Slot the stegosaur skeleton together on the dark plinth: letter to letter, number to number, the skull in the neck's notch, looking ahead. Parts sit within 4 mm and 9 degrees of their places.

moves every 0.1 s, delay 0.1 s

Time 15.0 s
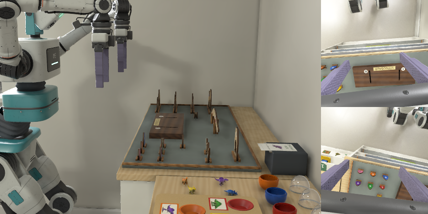C512 R449549586500600500499500600128e380482556 L458546673500600500499500600128e423490738

hold
R500497500 L500497500
R500490500e500491500 L500490500e500491500
R500482500e500482500 L500482500e500482500
R500477500e500478500 L500476500e500477500
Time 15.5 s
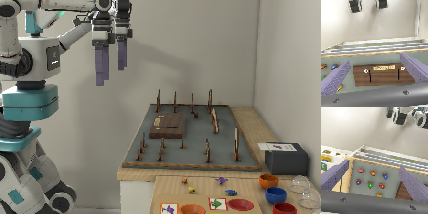C512 R449544586500600500499500600128e380478556 L458542673500600500499500600128e423486738

R500475500e500478501 L500475500e499477499
R500477500e500479501 L500477500e500479499
R500481500e500480500 L500481500e500481500
R500487500e500482499 L500487500e501482501
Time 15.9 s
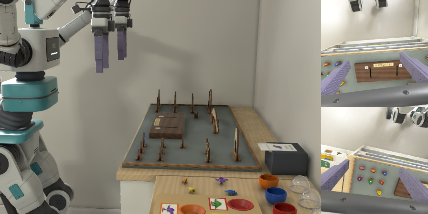C512 R449535586500600500499500600128e380471556 L458532673500600500499500600128e422479738

R500494500e500489498 Le501489502
hold
hold
L500499500
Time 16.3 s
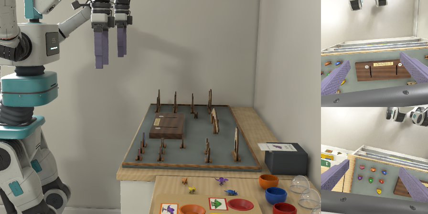C512 R449533586500600500499500600128e380466556 L458530673500600500499500600128e423474739

hold
B500500502
B500500512
B500500527
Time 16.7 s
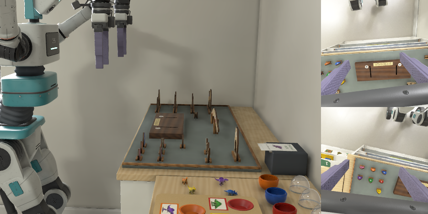C512 R449533587500600500499500600128e380466556 L458530673500600500499500600128e422474739

B500500537
R501500502 L500500502 B500500533
R500500501 B501500517
R499500499 L500500498 B506500503
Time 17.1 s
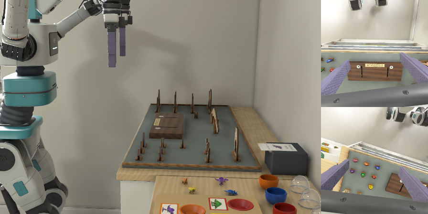C512 R457533597500600500489500599128e391466560 L457530684500600500489500599128e416474745

B518500498
B532500499
B544500500
B553500500
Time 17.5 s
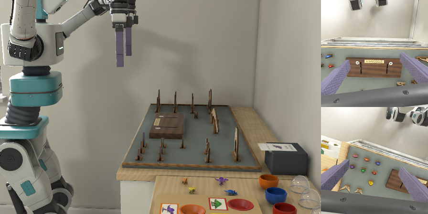C512 R466533598500600500490500599128e398466560 L466530684501600500489500599128e423474746

B559500500
L500500500 B561500501
B560500501
R500500500 B556500500
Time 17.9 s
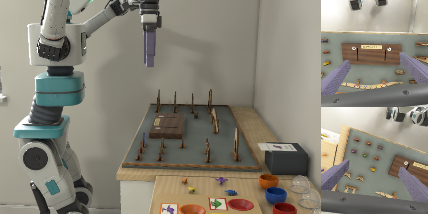C512 R495533601500600500489500599128e430466564 L495530688500600500489500599128e454474750

B548500500
B538500500
B526500500
B512500500
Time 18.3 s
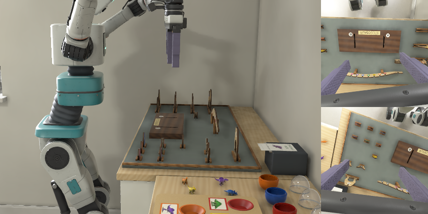C512 R512533603500600500489500599128e445466565 L512530689500600500489500599128e469474751

B502500505
B499500514
B499500518
B500500513
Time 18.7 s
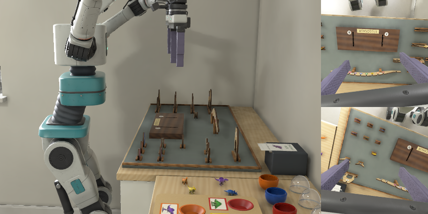C512 R515533605500600500487500599128e450466567 L512530692500600500487500599128e471474753

hold
hold
hold
hold
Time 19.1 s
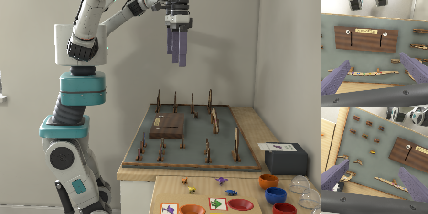C512 R516533607500600500485500599128e452466568 L512530694500600500485500599128e469474754

hold
R500499499
R501498495501502499500
R503496490502506499500
R505494484503509498500
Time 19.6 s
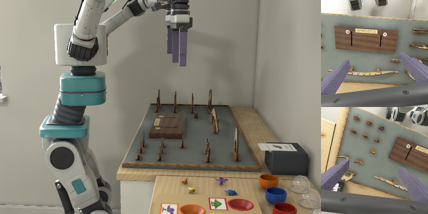C512 R516533606500600501486499599128e452466567 L513530694500600500485500599128e469474754

R506493479504511497500
R507492473505514497500e486507487
R506491467506517497500e484509486
R506491462507519496500e482513483
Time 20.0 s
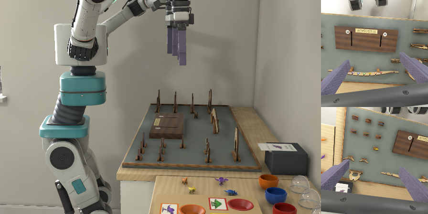C512 R519530597505600507503493600128e447469562 L513530694500600500485500599128e469474754

R505494458509521496500e482518481
R503498455511523498500
R501503453512524499500
R500508453513525500500
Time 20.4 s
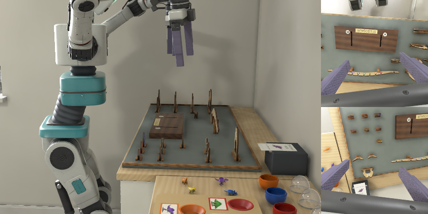C512 R521527577514597520538476589128e438480551 L513530694500600500485500599128e469474754

R499515455514525501500
R499523459516525503500
R500530465517524504500
R501536471517522506500e500540488
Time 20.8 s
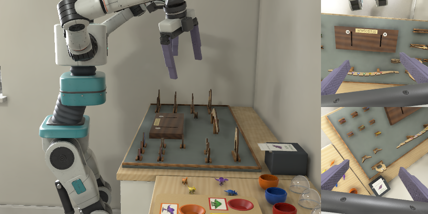C512 R521533560522592534564461566128e434492545 L512530694500600500485500599128e469474754

R504541480518520509500e508542492
R508544491518518511500e516542495
R512546501517515512500e520541499
R516545511515513513500e525538503
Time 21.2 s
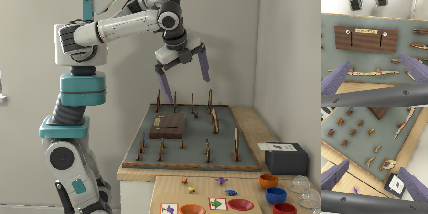C512 R523550551524583551585457530128e437511541 L513530694500600500485500599128e469474754

R519543519513510514500e530534507
R522537527511508514500e535528511
R526531534509506515500e540522516
R527525537506504515500e543512519
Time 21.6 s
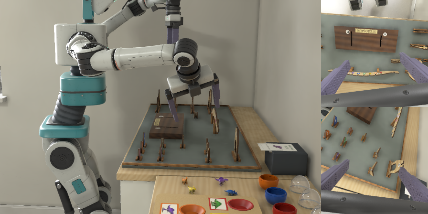C512 R530569558517575564596471507128e450526544 L513530694500600500485500599128e469474754

R526516537503503514500e541505521
R525510536499502513500e539500523
R525507533495501512500e538494526
R525505528490501510500e535490526
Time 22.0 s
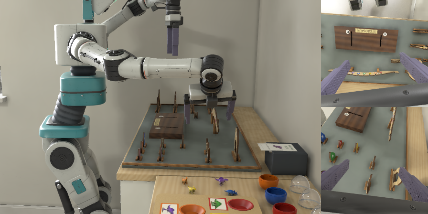C512 R542577575504573568600493502128e469529554 L513530694500600500485500599128e469474754

R523504520485501508500e530487525
R521504510481501505500e525485522
R521501502479500503500e520482522
R520497497479501501500e518481520 Le500500500
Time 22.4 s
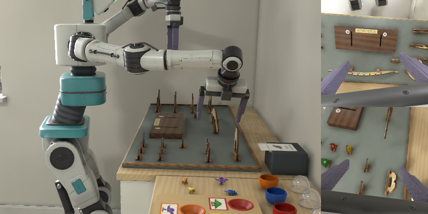C512 R552579584494586551600506500128e482524566 L513530694500600500485500599128e469474754

R520493493479501499500e514482518
R518490492481501498500e511481516
R516488491483501498500
R515486490485502497500
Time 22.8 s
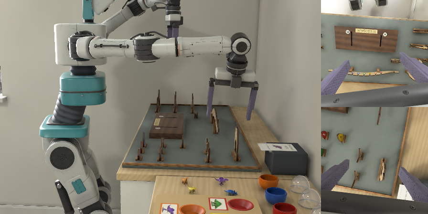C512 R560576582495597523600506497128e489515574 L512530694500600500485500599128e469474754

R512486491487502497500
R509487492490501498500
R508490495493500498500
R505494497496500499500
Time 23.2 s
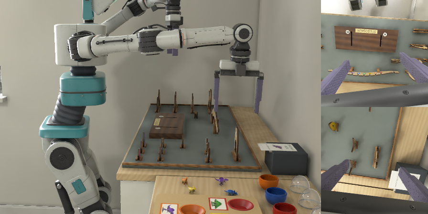C512 R566569578499600503600501494128e492510580 L512530694500600500485500599128e469474754

R502497499498500499500
hold
hold
hold
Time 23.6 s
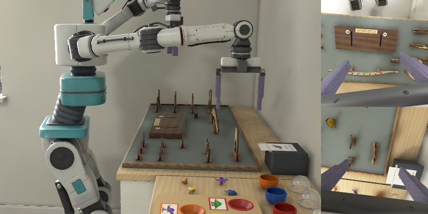C512 R567568577500600500600500494128e492509580 L513530694500600500485500599128e469474754

R500505500500500500460
R500511500500500500460
R500517500500500500460
R500523500
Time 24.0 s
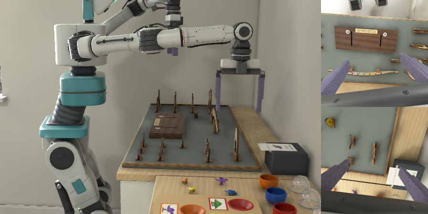C512 R567571577500600500600500494128e492510579 L513530694500600500485500599128e469474754

R500529500500500500460
R500532500500501500460
R500531500500501500460
R500526500500500500460
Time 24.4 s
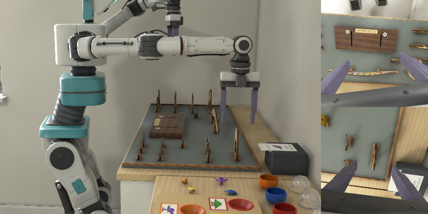C512 R567584577500600500600500493088e492517578 L513530694500600500485500599128e469474754

R500519500500500500460
R500512501500500500460
R500506500500500500476
hold
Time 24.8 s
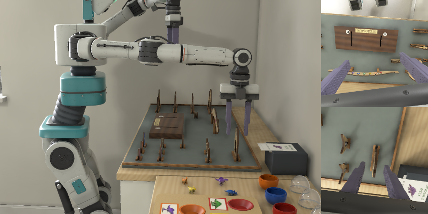C512 R567591577500600500600500493048e492520578 L513530694500600500485500599128e469474754

R500500500
hold
hold
R500500500500500500466
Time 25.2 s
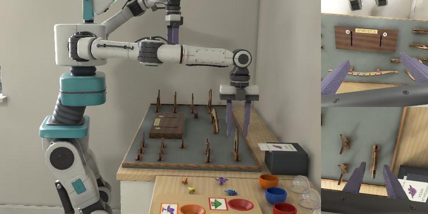C512 R567592577500600500600500493024e492520578 L513530694500600500485500599128e469474754

hold
hold
hold
R500499500 L500500501500500500460
R500494500 L501501506500499500460
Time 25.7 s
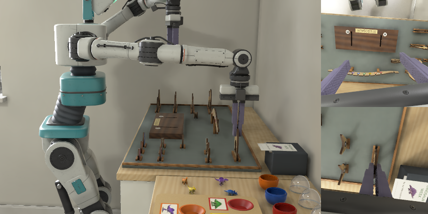C512 R567592577500600500600500493005e492520578 L513530694500600500485500599128e469474754

R500489501 L503502513500497500460
R497487506500498500500e496491495 L506504523500493500500
R494488513500496500500e494491491 L507506531500489500460
R490489523501493499500e491491486 L509508538500485500460
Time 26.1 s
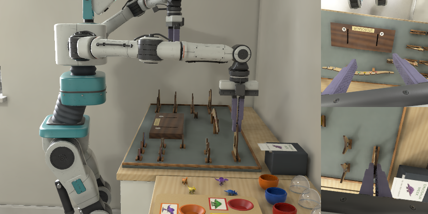C512 R566587580500600499600500496005e491517576 L515532703500600500475500597074e467475761

R485490532501490499500 L511509543500482500460
R481491541501487500500 L511509543500482500471
R478492547502484500500 L509510542500482500500e491504523
R478492549502483500500 L509510541500481500500
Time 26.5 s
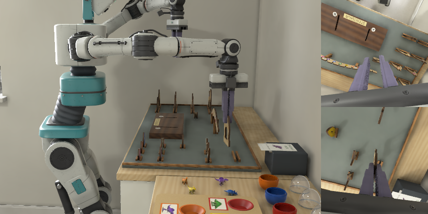C512 R558583597502600501599498515005e486514570 L519536722500600499450501587025e464478772

R478493548502482499500 L509509539501481500500
R478495549502481499500 L510511538501481500500
R478496548502481499500 L510511538500482500500
R478496548502482500500 L509511538500482500500e493505513
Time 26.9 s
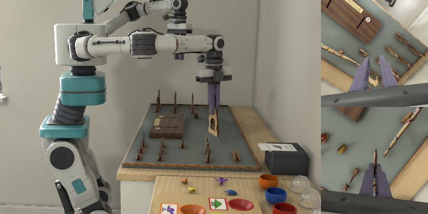C512 R550581615503600503592496539005e486513569 L523540737500600500430500571025e461480778

R479496547502482500500 L508511537500481500500
R479496546502481499500 L509511535501481500500
R479497546502481499500 L509512536501482500500
R479498546501481499500 L509514537500482500500
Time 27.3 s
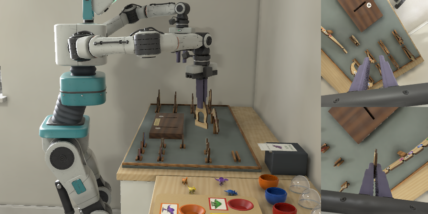C512 R540579636503600506578493563005e489513573 L527545753500600500413500549025e459483783

R479498546501482499500e512496520 L509515537500481500500
R479499546502482499500e511496520 L509516537501481500500
R479499546502481499500 L509517536501482499500
R478499547502481499500 L509519536500482499500
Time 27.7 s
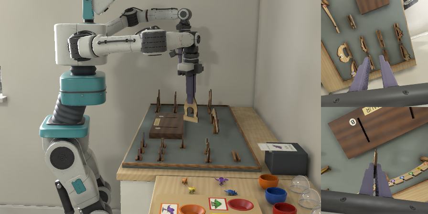C512 R531578656503600509557491582005e494512582 L530552769499600500403499522025e458487787

R478500549502482499500 L509521537500482500500e501511504
R477502549502482499500 L508526536501482500500e504511502
R477502548501482499500 L509529533501482500500e505514501
R478503548501483499500 L507530527500484500500e505515501
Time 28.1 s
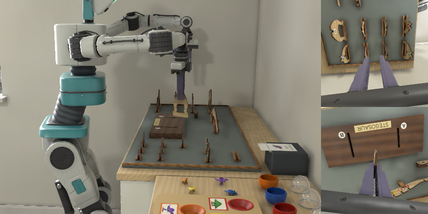C512 R520579680502599512528488595005e500512599 L534564787499600500400499491025e460495789

R479505547502485499500 L505529519500488499500
R481508540502488499500 L503524510501493499500
R485509532501490499500 L501516504501496500500
R490510521501494499500 L500508501
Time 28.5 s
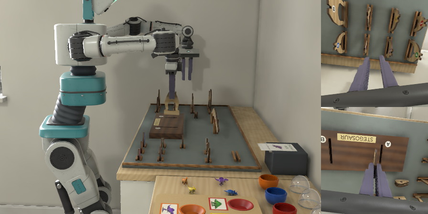C512 R511582697501599513509487599005e503514614 L536574792500600500402500479025e461500790

R495510512501497500500
R498506505
hold
hold
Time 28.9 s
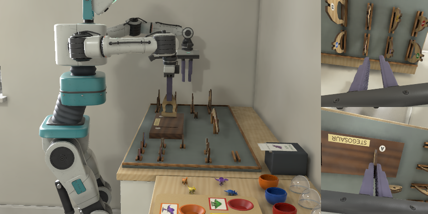C512 R510584701500599514506486599005e503515616 L536575792500600500402500478025e461500790

R500502500500500499500
R501505501
R500505501
R500504501
R500502502
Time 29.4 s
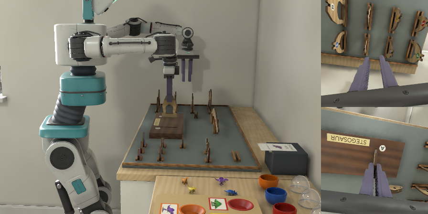C512 R510586701501599514506486599005e503516617 L536575792500600500402500478025e461500790

R500501502
R500501502
R500501500
R500501497
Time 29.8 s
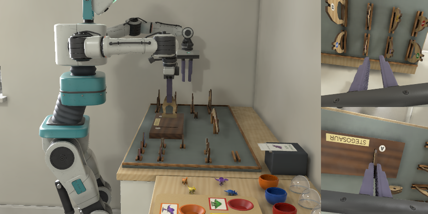C512 R510587701501599513506487599005e503516618 L536575792500600500402500478025e461500790

R500502496500500500500
R500503498497500500500
R500503502494500500500
R501505505491500501500
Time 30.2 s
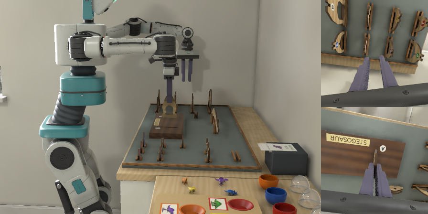C512 R510587701501599513506487599005e503516617 L536575792500600500402500478025e461500790

R501507507490500501500
R500509506492500500500
R500510504495500499500
R500507502
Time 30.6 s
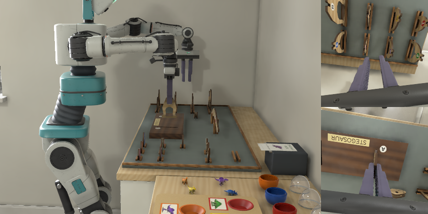C512 R510589704500600501506499600005e502516629 L536575792500600500402500478025e461500790

R500505501
R500503500500500500500
R500501500
hold
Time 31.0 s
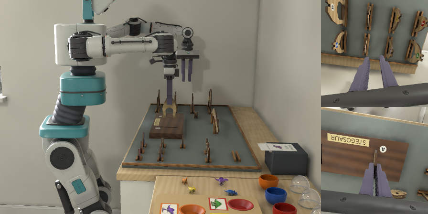C512 R510590704501600499506501600005e502516631 L536575792500600500402500478025e461500790

hold
hold
R500501500500500500519
hold
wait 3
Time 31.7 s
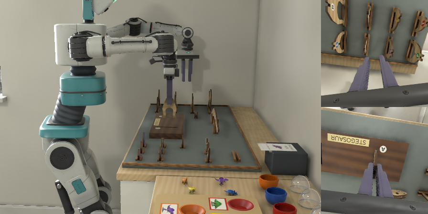C512 R510590704501600499506501600019e502516631 L536575792500600500402500478025e461500790

hold
R500499500
R500493500
R501486500
R501481500
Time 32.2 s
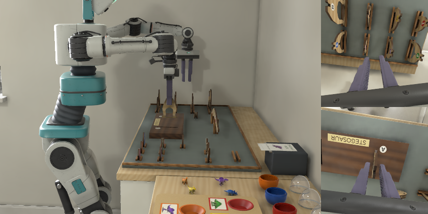C512 R510588704501600499506501600024e502514630 L536575792500600500402500478025e461500790

R500479500
R502483497500501500500
R505488491500502500500
R510493482500505501500
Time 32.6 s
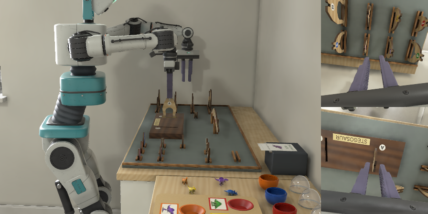C512 R511581704501600499507501600024e502511630 L536575792500600500402500478025e461500790

R515496473500509501500
R521497464500513500500
R525498458500515500500
R527500454500517500500
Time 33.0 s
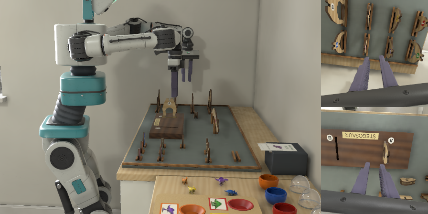C512 R517579692500600499520501598024e502510619 L536575792500600500402500478025e461500790

R527502453500518500500e496498462
R526502454499518500500
R526502455499519500500
R526503455500519500500
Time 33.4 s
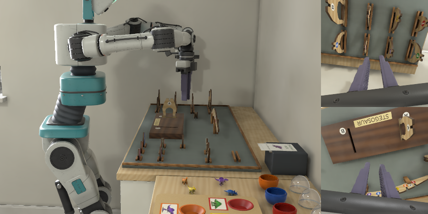C512 R529579672500600499545501589024e501510603 L536575792500600500402500478025e461500790

R526504455500519500500
R525504457500519499500
R525504457500519499500
R525505456500519500500
